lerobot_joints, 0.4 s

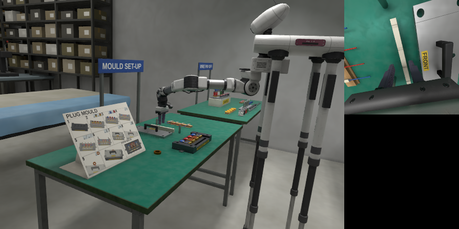R joints -30 92 108 80 84 73 -36, 824 -79 59, 0 0 -100, 20 98 -1, 38. Torso joints 682. Base. Camera 248 1603 523, 28 -94 -22, -95 -29 6
{"j1.pos": -30.5, "j2.pos": 92.4, "j3.pos": 108.2, "j4.pos": 79.5, "j5.pos": 83.7, "j6.pos": 72.5, "j7.pos": -35.9, "grip.pos": 35, "t1.pos": 681.9, "forward.pos": 0.0, "left.pos": 0.0, "turn_left.pos": 0.0}

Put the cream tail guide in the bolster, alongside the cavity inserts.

{"j1.pos": -29.7, "j2.pos": 89.9, "j3.pos": 109.8, "j4.pos": 76.9, "j5.pos": 85.0, "j6.pos": 70.7, "j7.pos": -34.5, "grip.pos": 35, "t1.pos": 681.9, "forward.pos": 0.0, "left.pos": 0.1, "turn_left.pos": 0.0}
